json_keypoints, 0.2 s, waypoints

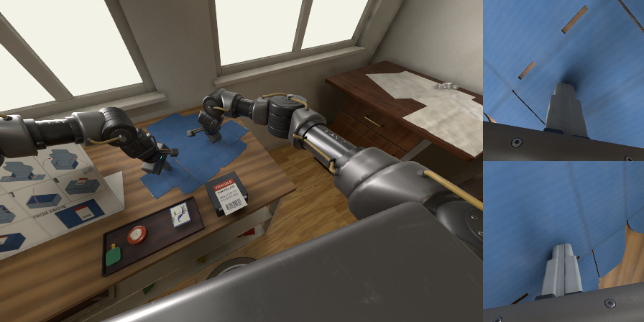R 727 -58 818, 50 6 -86, 80 34 49, 0. L 601 146 816, 23 -13 -97, -85 46 -26, 0. Base. Head -18 52. Camera 120 -24 1368, 59 -19 -78, -31 -95 0
{"right": {"points": [666.7, -64.7, 921.2, 718.9, -61.3, 812.7, 734.9, -54.4, 822.5]}, "left": {"points": [573.1, 161.1, 931.7, 592.2, 150.6, 813.3, 609.2, 141.4, 818.5]}, "base": [0.0, 0.0, 0.000], "head": [-0.317, 0.899]}

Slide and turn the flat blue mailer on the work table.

{"right": {"points": [674.9, -91.0, 917.4, 726.6, -87.4, 808.7, 742.6, -80.5, 818.4]}, "left": {"points": [576.0, 133.7, 927.2, 595.4, 120.8, 809.1, 612.4, 111.7, 814.5]}, "base": [0.0, 0.0, 0.001]}
